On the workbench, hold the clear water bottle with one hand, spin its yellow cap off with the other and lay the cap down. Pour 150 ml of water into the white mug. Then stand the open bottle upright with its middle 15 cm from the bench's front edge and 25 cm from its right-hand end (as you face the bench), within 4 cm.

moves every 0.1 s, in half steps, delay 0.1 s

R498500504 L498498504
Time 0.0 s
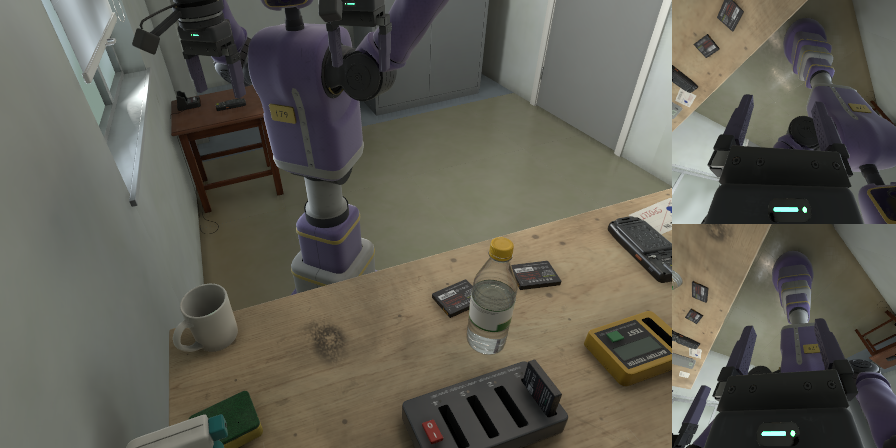C538 R449564421500600500412500548068e434532474 L504559421500600500412500548068e542532457

R498506504e492514490 L498504504e502512486
R498518504e476534483 L500518504e507534472
R498534504e469554477 L498532502e509554468
R498546504e469566477 L498544502e507562468
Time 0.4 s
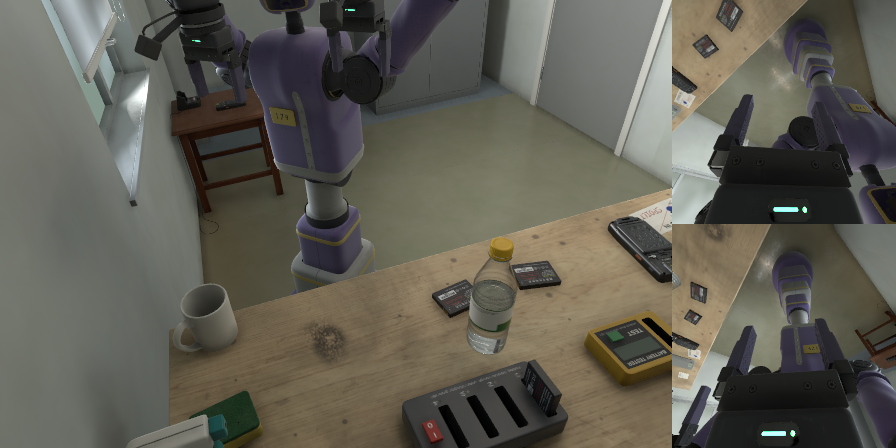C538 R449568421500600500412500548068e429538471 L504563421500600500412500548068e544538452

R498552504e469570477 L498552502e509564472
R498548506e478564479 L500548504e506558478
R500542506e486560480 L500542506e502552482
R500538506e492558480 L500538506e500548484
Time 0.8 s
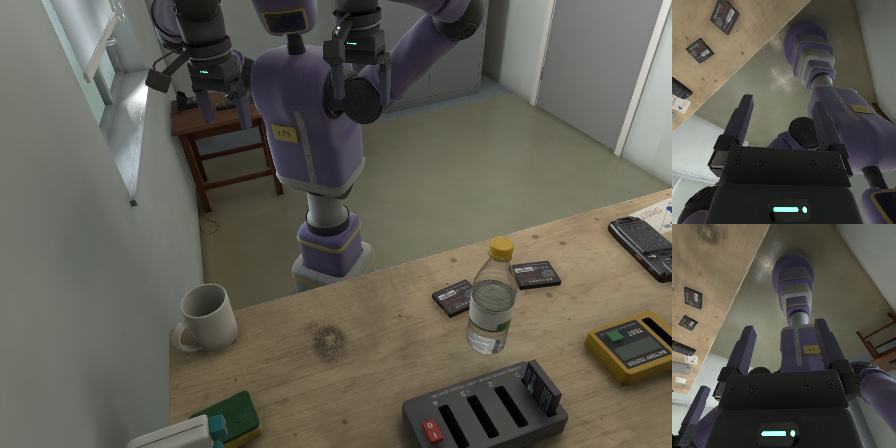C538 R448579421500600500412500548068e423552468 L504574421500600500412500548068e546552448

R500538506e494558480 L500536504e498546486
R498530506e500556482 L500528504e494542488
Re506542484 Le494526492
hold
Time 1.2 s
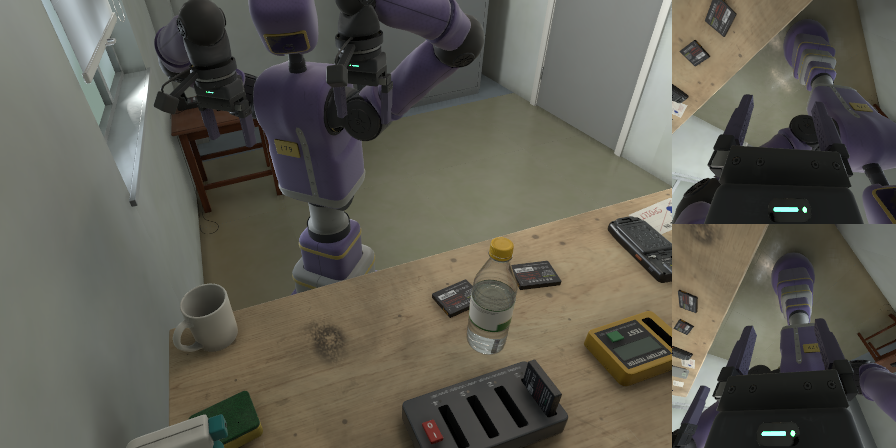C538 R448585421500600500412500548068e422563464 L504580421500600501412499548068e545560446

L498500506
hold
R500502504
R500502504500502500478
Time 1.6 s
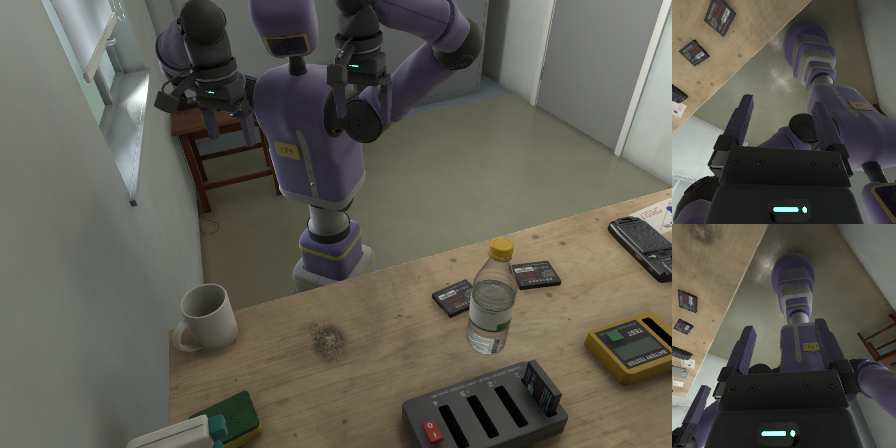C538 R449585421500600500412500548068e422563464 L504580421500600500412500548068e545560446

R500500504500522500500 L500500502500492500500
R498500504500548500500e510482512 L502502502498480502500e500494512
R498500504498574500500e514472522 L506506500496460504500
R498498506498592500500 L510508498494440504500
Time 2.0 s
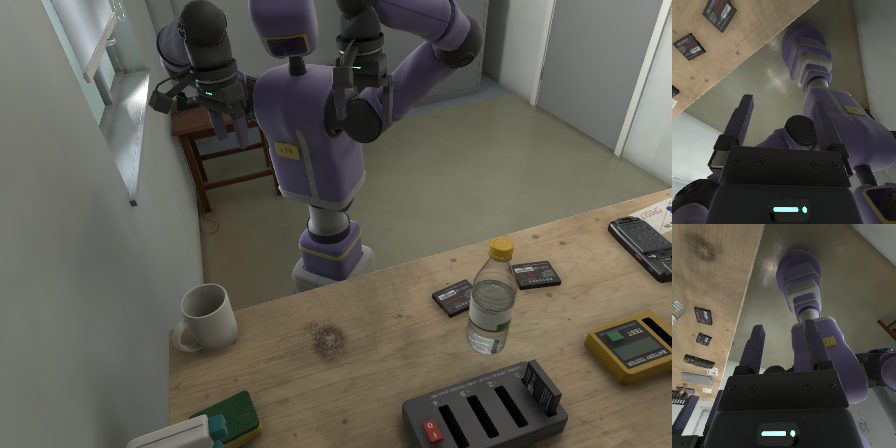C538 R448585421500600500434500575046e423559467 L504581421498600499406499533068e546560449

R500498506500600500500 L512512496494422506500
R500500502500604500500e512490506 L512514492494410510500e513500524
R498500502498604500500 L514514492496406512500
R498498506498602500500 L516516494496404514500
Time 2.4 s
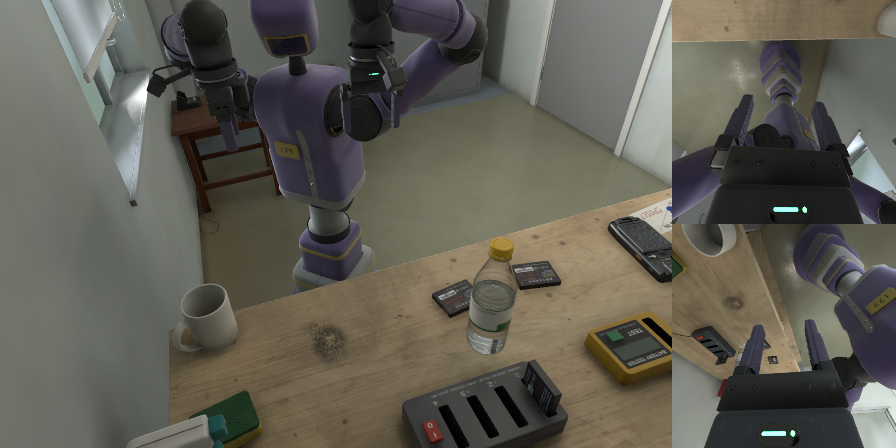C538 R449585421500600500507500600046e425557469 L507584418494600493406492468068e550560454

R498500506500604500500 L518518492496402516500
R500500504500604500500 L518518490496404518500
R500500504498604500500 L518518490496406520500
R498500504498604500500 L520518490498406522500
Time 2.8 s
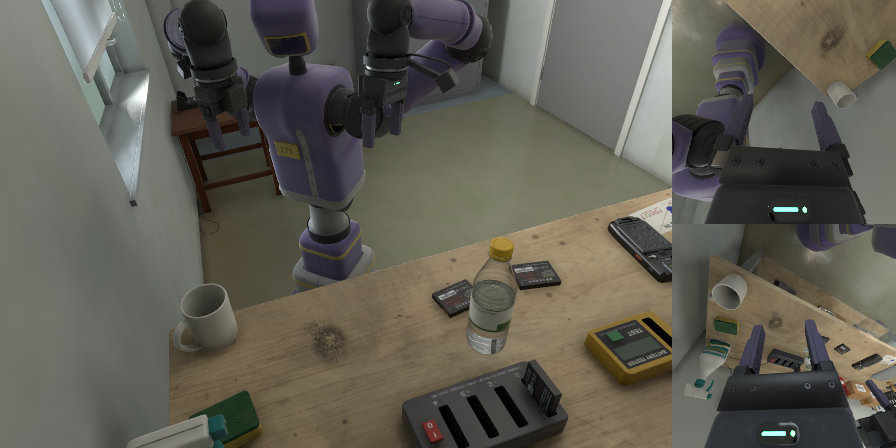C538 R449585421500600500577500564046e427555471 L512589415488598484454481413068e554563460

R498498504500602500500 L520520490501406526500
R500500506500602500500 L522520490501406528500
R500500506500604500500e518494506 L524522487501408530500e518524520
R498498504500604500500 L522522488503408534500e518528516
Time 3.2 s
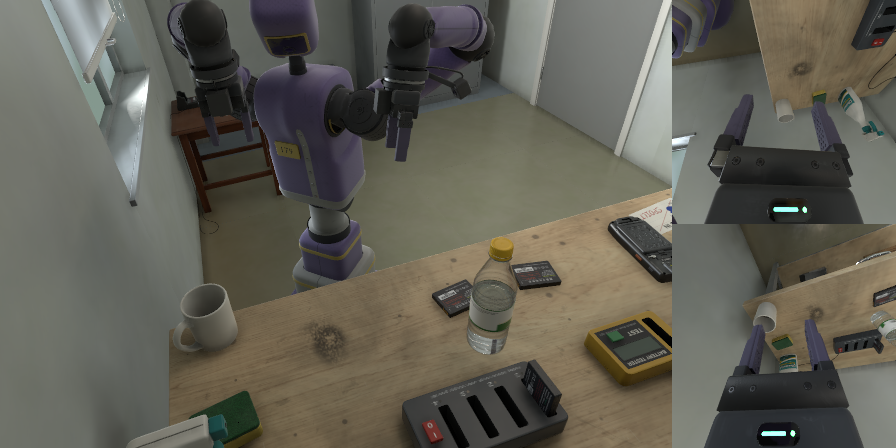C538 R449585422500600501599500489046e430553473 L517594412482595475528480406068e557567467

R500498502498604500500 L522522488505410536500e516526518
R498500504498602500500e500502496 L522520488507412538500e514522520
R498500506500602500500 L522522490507412540500e514526518
R498500504500604500500e502504492 L524522487509412542500e514526518
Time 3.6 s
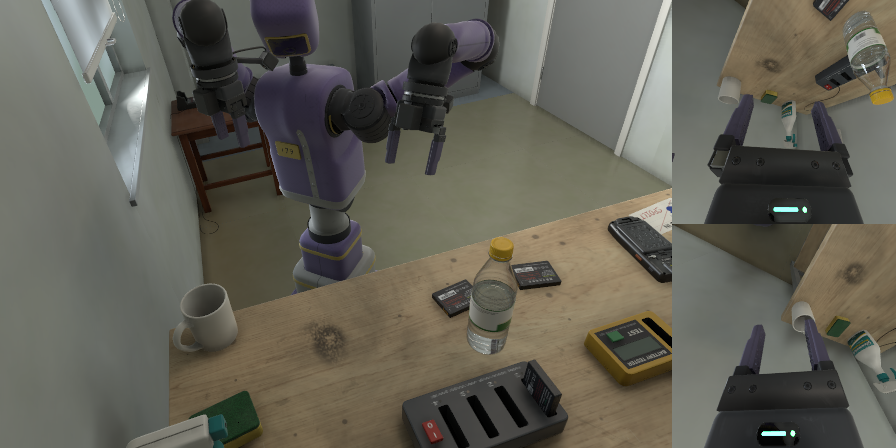C538 R448585421500600500562500421046e431552473 L522599408475590465584502446068e561573472

R500500504500604500500 L524522487511414546500e510524518
R498500504500602500500e502506494 L524522487511418548500e510526516
R498500504500588500500 L524522487513420550500e508524516
R498500504500570500500 L524522487515420552500e508526514
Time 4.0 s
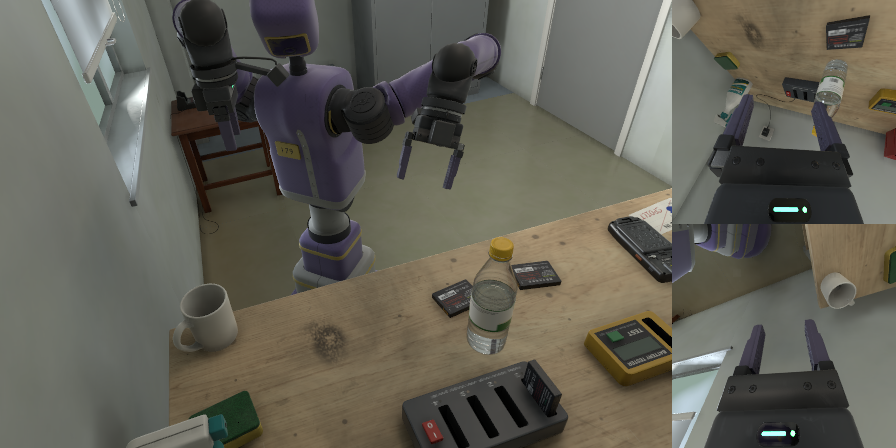C538 R449585421500600500491500400046e431552473 L527605405468583455591540508068e563579477

R500500504500542500500e500504494 L524524487517422556500e504520516
R500500504500514500500 L526524485517424558500e500508518
L528524485519426560500
R498500506500500500500 L528526485519430564500
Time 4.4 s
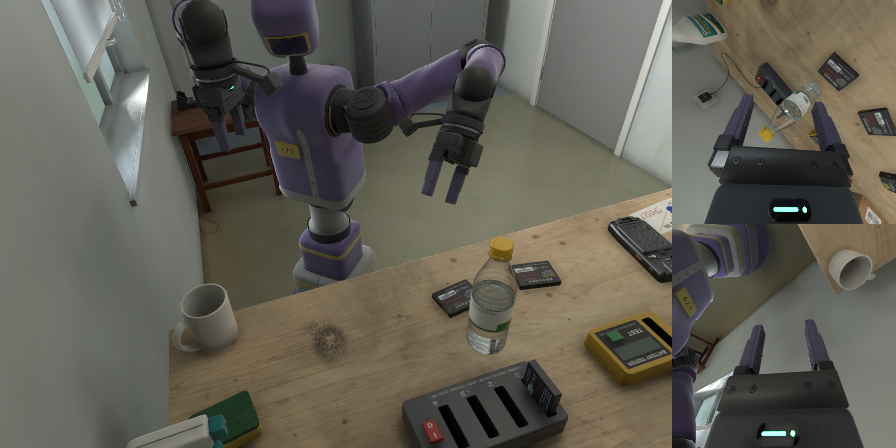C538 R449585421500600500472500404046e431553473 L533611401462575446545566560068e563582481

L528526485519432566500
R498498504 L530526485521434566500
L532528483524438569500
L534530481522444574500
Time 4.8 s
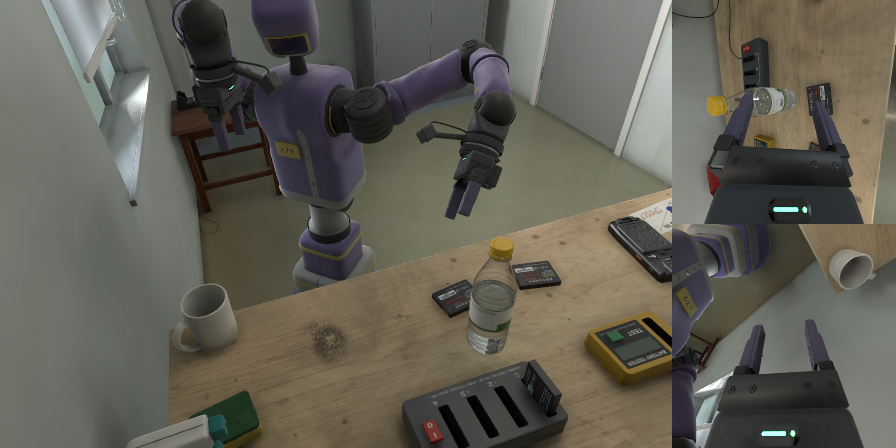C538 R448585421500600500472500404046e431553473 L540617396455563436474559576068e564584483

R500500504 L539536477518450576500
L547544473514456576500
L549544473508466570500
L545540475503476560500
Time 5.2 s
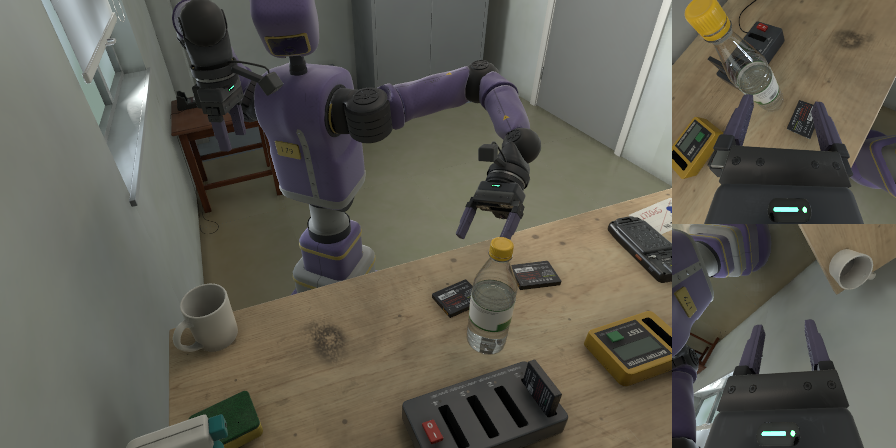C538 R449585421500600500472500404046e431553473 L550627390447541426425520564068e567597480

L534530483501484542500
L520518490501490526500
L510508496500496514500
hold
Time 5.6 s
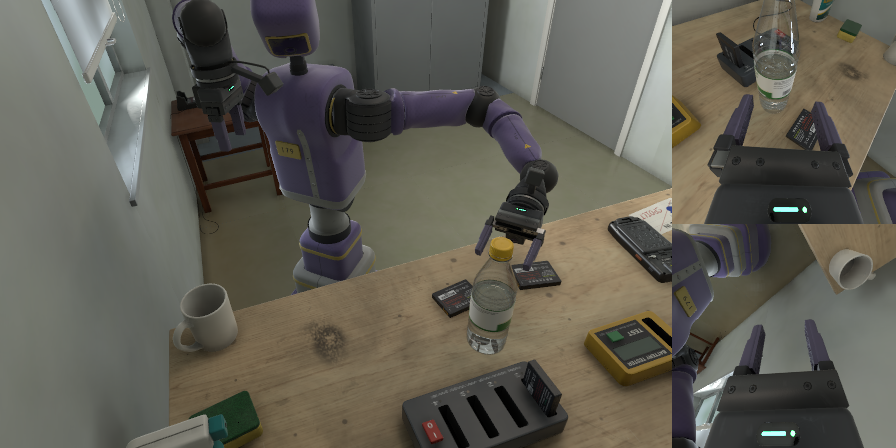C538 R449585421500600500472500404046e431553473 L556632386445529422418499557068e567605477

hold
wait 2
R498500506 L498496504
R498500508 L498496506
L498496506
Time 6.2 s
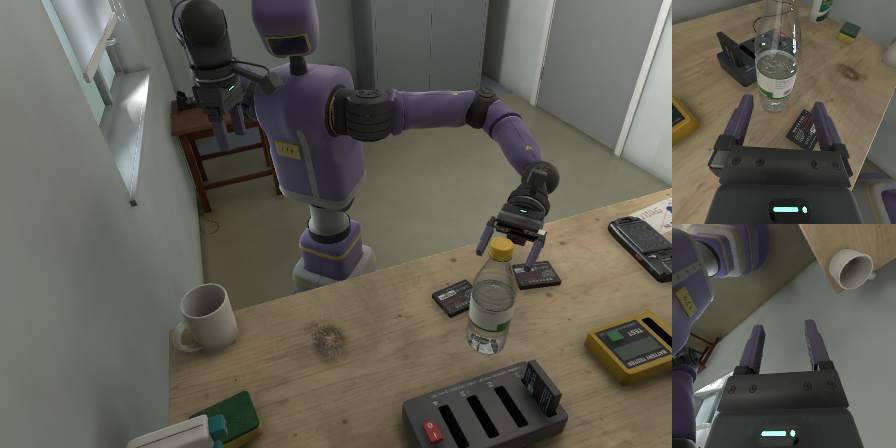C538 R448585422500600500472500404046e430552474 L556632386445529422418500557068e567605477

hold
hold
L498502496
L494504486
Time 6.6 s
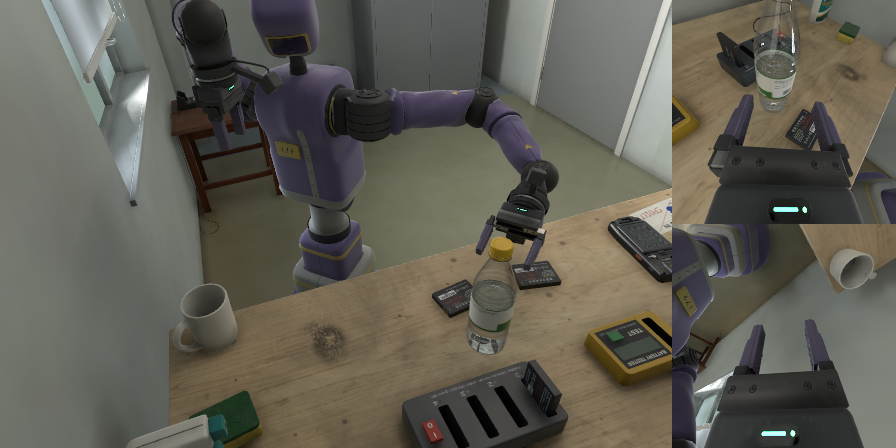C538 R449585422500600500472500404046e430552474 L556631387445529422418500557068e567605477

L489510474
L485514464
L479514456
L475512455
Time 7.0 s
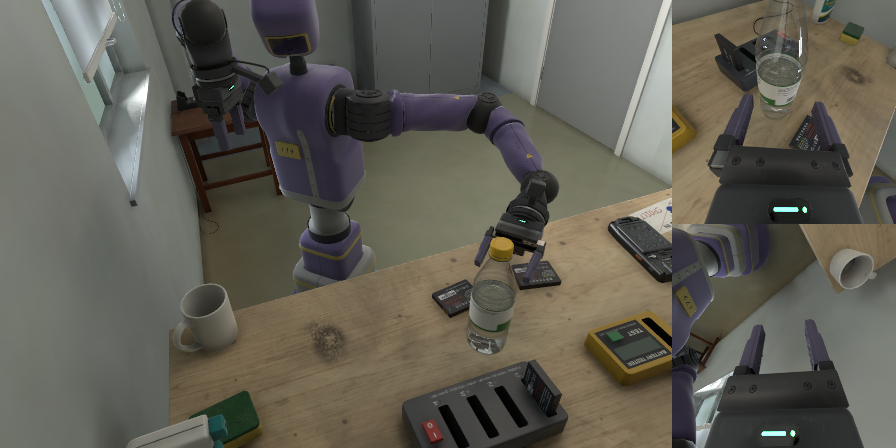C538 R449585422500600500472500404046e430552474 L553634379445529422418500557068e567607469

L473508457
L471504463
L475500471
L479498476e493506474
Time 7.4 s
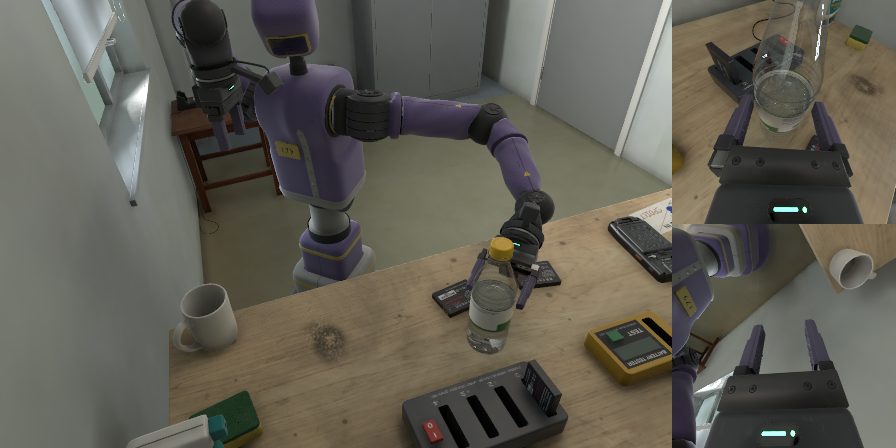C538 R448585422500600500472500404046e430552474 L547637369445529422418500557068e566607460

L486498484
L492496492
hold
hold
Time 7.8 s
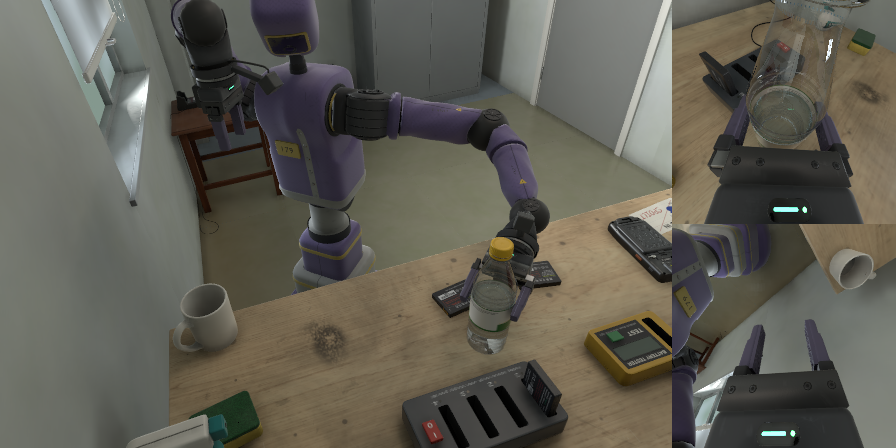C538 R448585422500600500472500404046e430552474 L545637366445529422418500557068e566608458

L498498504500498500460
L498498504500500500460
L498496504500500500460
L498496502500500500490
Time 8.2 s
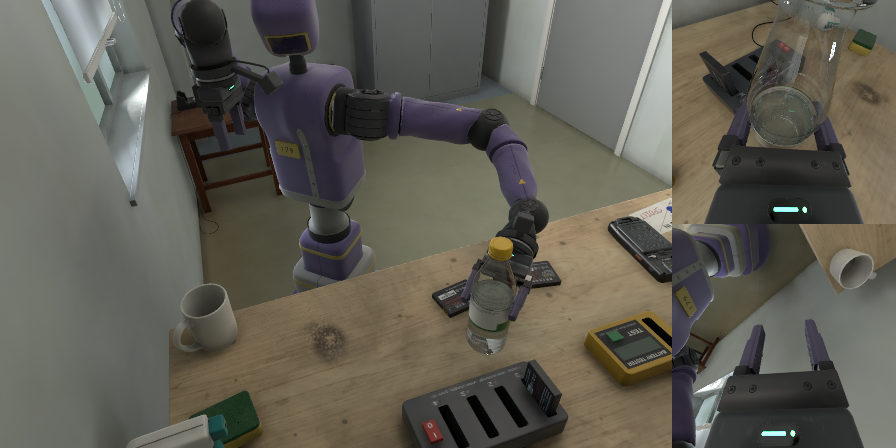C538 R449585422500600500472500404046e430552474 L545637366445529422418500557058e566608458

L498496504498500500490
L498490504498500500490
L496482502500500500490
R500500504498500500500 L488474502498500498500
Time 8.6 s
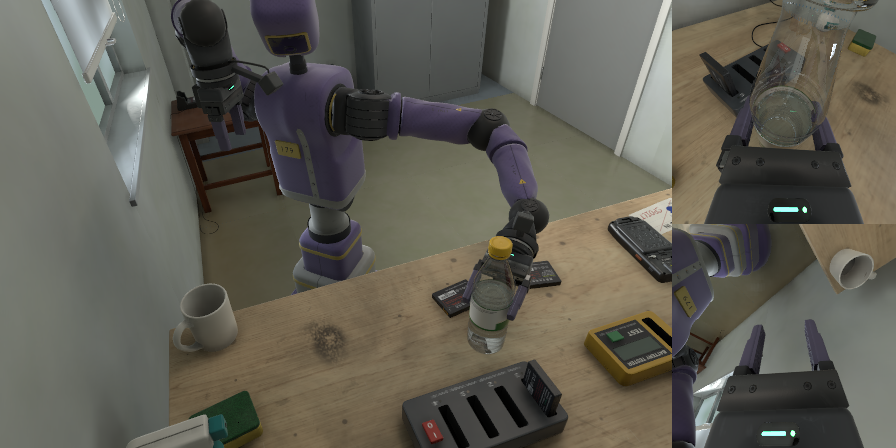C538 R449585422500600500472500404046e430552474 L545636366445529421418500557058e566607458

R504500500496500498500 L478468502496502498500
R510502494494500498500 L462466499494502498500
R514506490490500498500 L444468495492504498500
R516508486488500496500 L426478494490506496500
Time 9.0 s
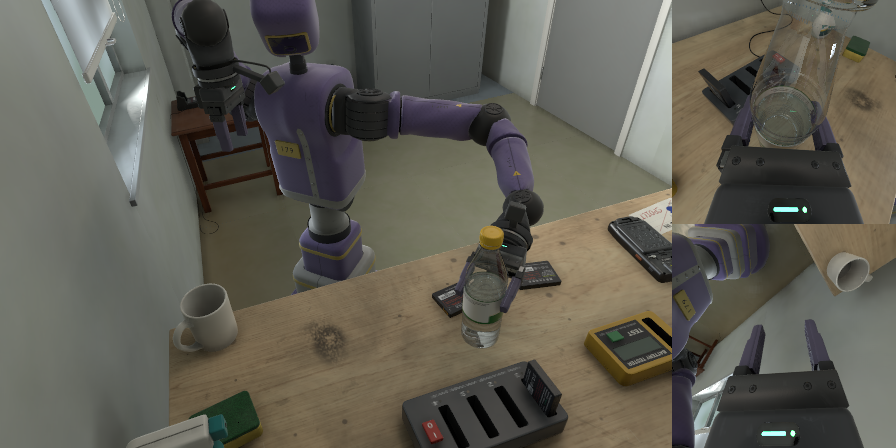C538 R450586420501600497472497404046e431552474 L538630365445528421418503558058e566605457

R518506484488500494500e502516486 L414486494488506496500
R520506482486500496500e504516484 L408490500488506496500
R520506482486500496500 L408490508488506494500
R522506484486500496500 L410488518486506494500
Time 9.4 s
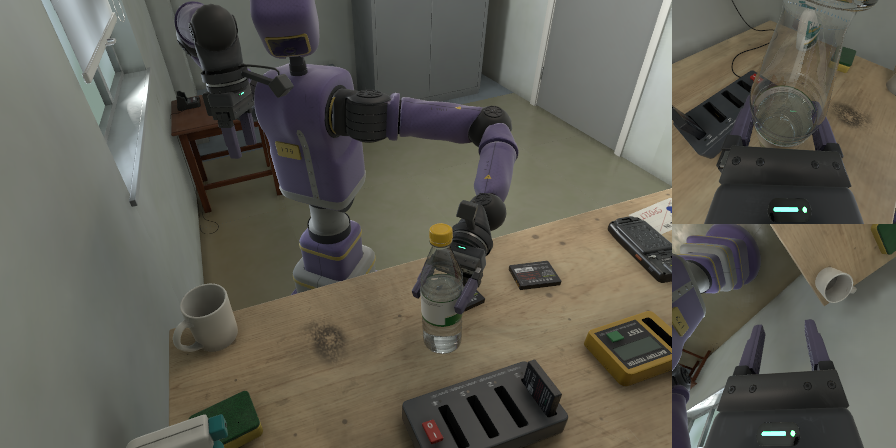C538 R455587415503599487472489405046e431553472 L519628363443522421421511561058e565605452

R522506484486500494500 L413488528486506494500
R522506484486500494500 L413490534486506494500
R520506482486500496500 L413490538488506494500
R520506482486500496500 L415488540488508496500
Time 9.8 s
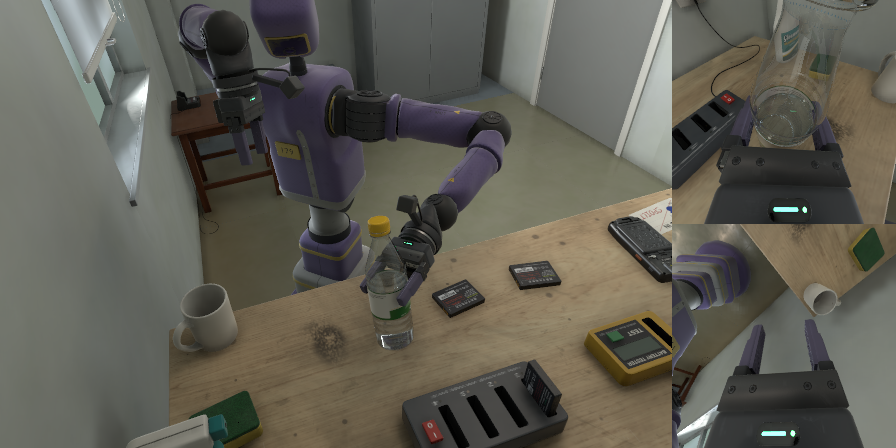C538 R460589410507597477471480406046e433554472 L500626369440517421424521562058e563605447

R520506482486500496500 L415490542486508496500
R522506482486500496500 L415490544486506494500
R520506484488500496500 L417490544488506494500
R518506486488500496500 L427492540490506496500
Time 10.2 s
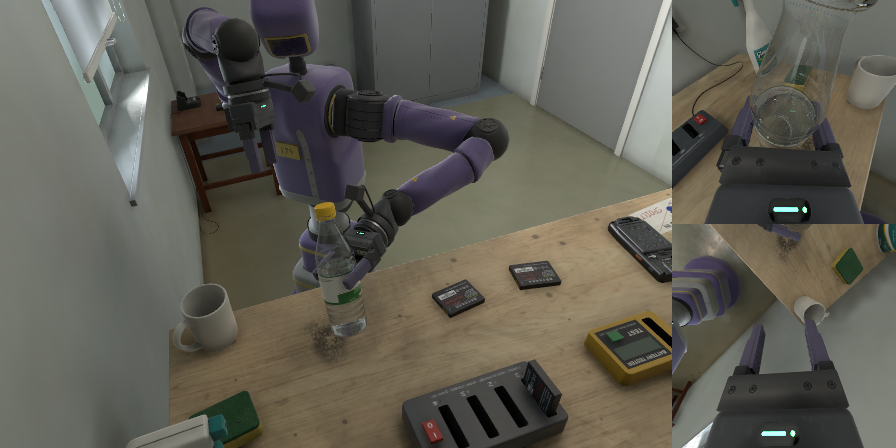C538 R464590405509594467470471409046e435554471 L481625377437511423428529563058e558603437

R516504488490500496500 L439492533490506496500
R510502494492500496500 L457494525492504496500
R506500498 L474494517496502498500
L488496510498502500500
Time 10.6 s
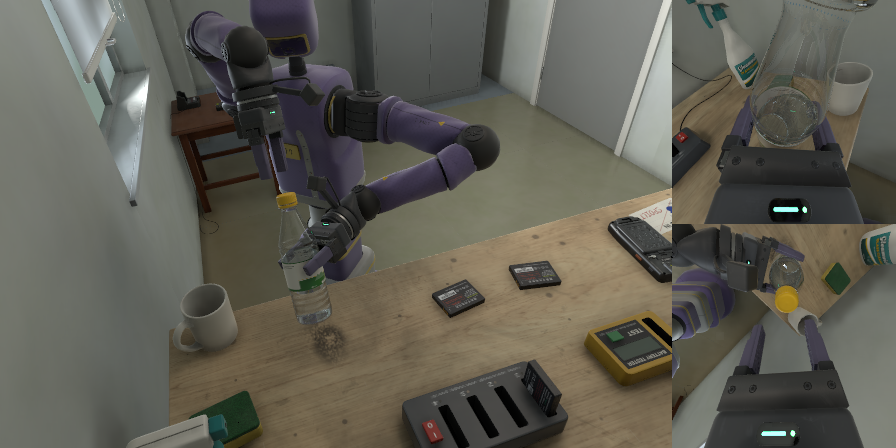C538 R467592402511592461470466411046e436555470 L469624383435508424431535563058e552601429

R500500504498500500500
hold
hold
L498496502
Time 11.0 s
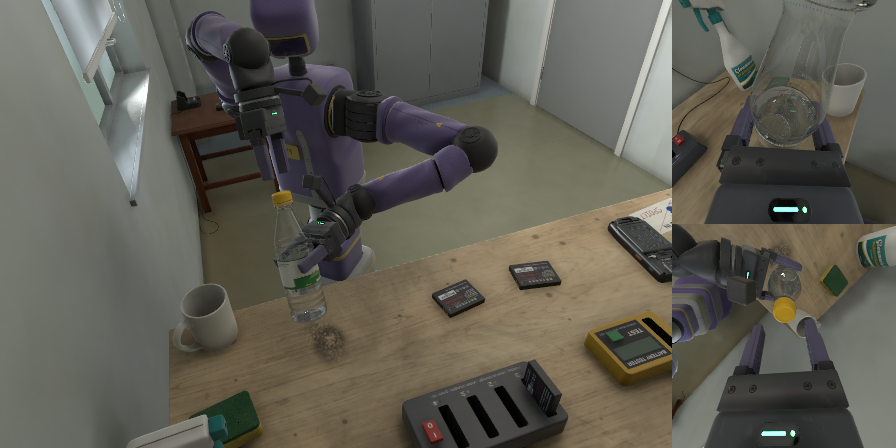C538 R468592401511591461470465411046e435555470 L468624384435508425431535563058e551602429

hold
R498500504500502498500
R500504502500506498500
R500510500502512496500
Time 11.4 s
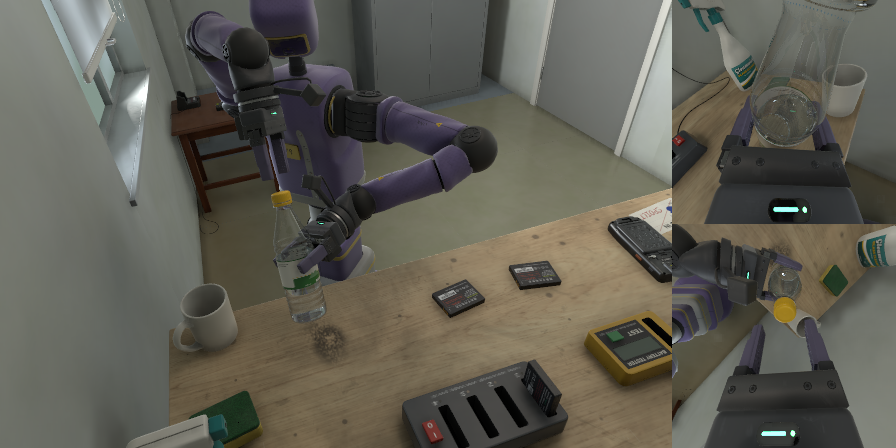C538 R468592401511591461468466412046e436555470 L468624384435508425431535563058e551601429

R500514498504520490500
R502520496504526488500
R502524494504530488500
R502522494502530488500
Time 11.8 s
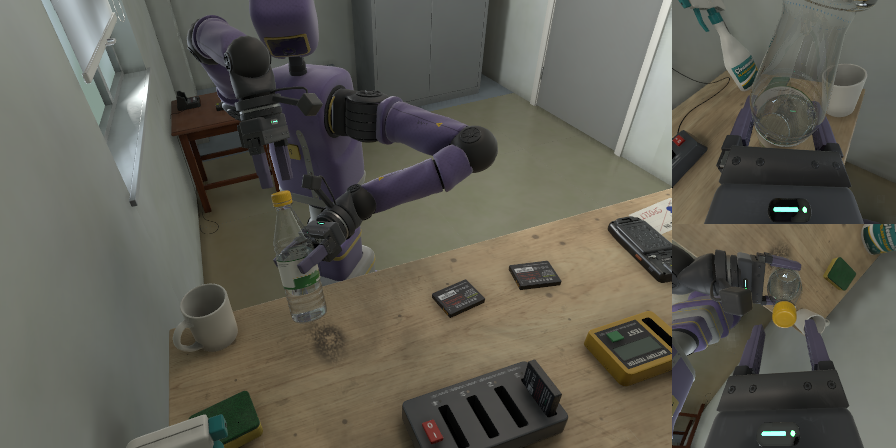C538 R468596400511591461452471417046e437556468 L468624384435508425431535563058e551601429

R500520496502528488500
R500516498504522490500
R500512500502514494500
R500506502500508496500
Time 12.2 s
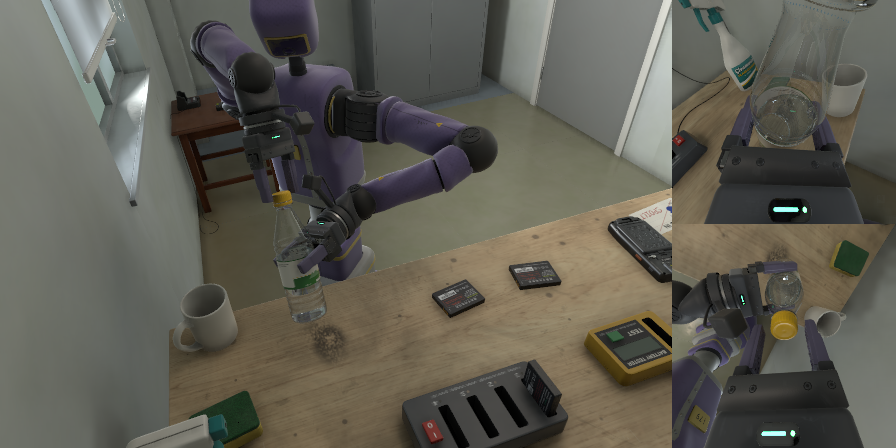C538 R469600398511592461435478428046e438557467 L468624384435508425431535563058e551601429

hold
hold
R498498506500500500460
R498498506500500500460
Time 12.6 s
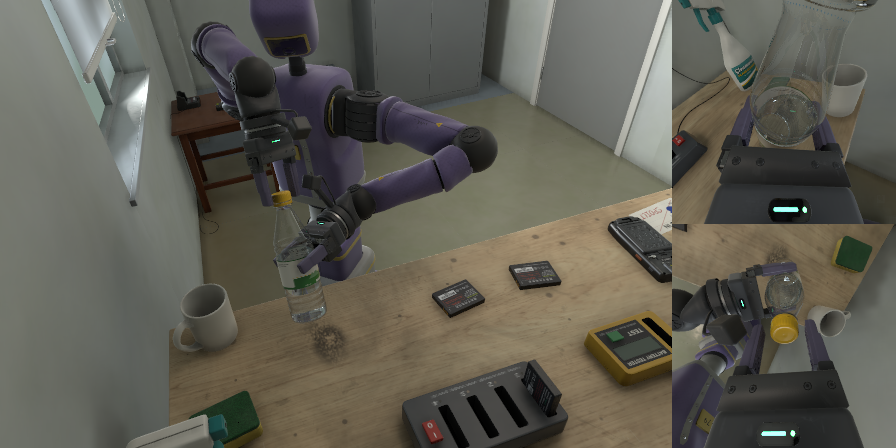C538 R469601397511591461432478429046e438557467 L468624384435508425431535563058e551601429

R498500504500500500460
R498500504500500500467
R500500506498496502500
R500500506496476510500
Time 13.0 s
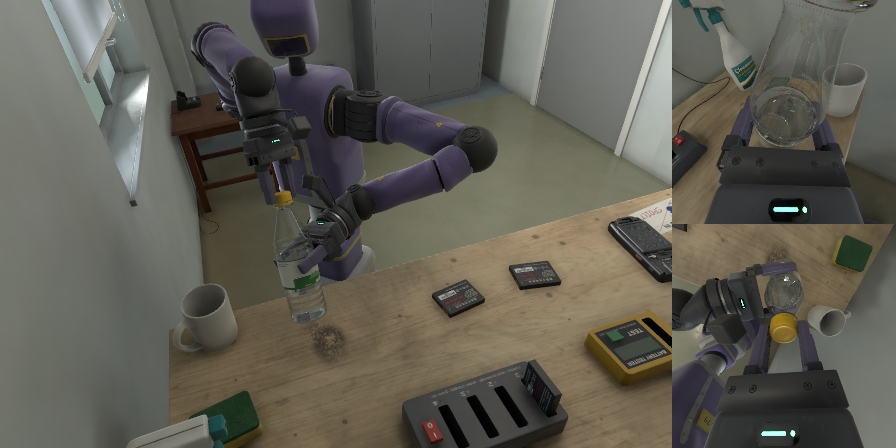C538 R469601397511591461433478429030e438557467 L468624384435508425431535563058e551602429

R498500506494450522500
R498500504491426532500 L496498504500502498500
R498500504489410538500 L498498504
R498498506489404540500
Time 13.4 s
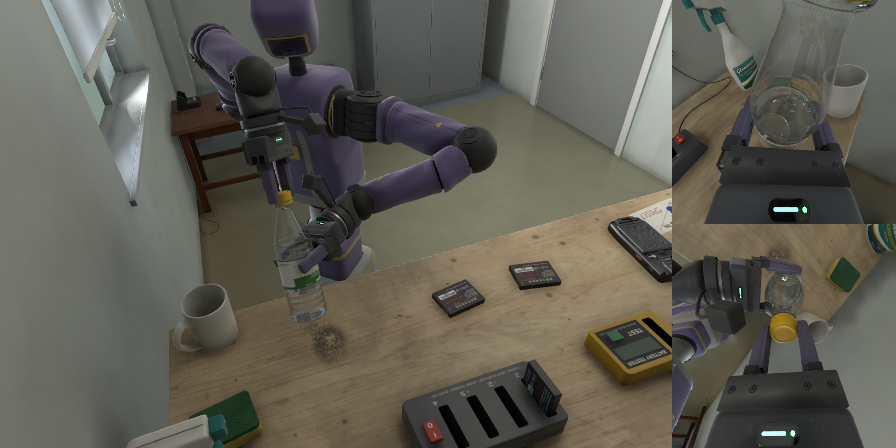C538 R469601398511591461473465410030e436559466 L468624384435507424430535563058e551602429

R500498506489404540500
R500500506489404540500
R498500506489404540500
R498500506489406540500
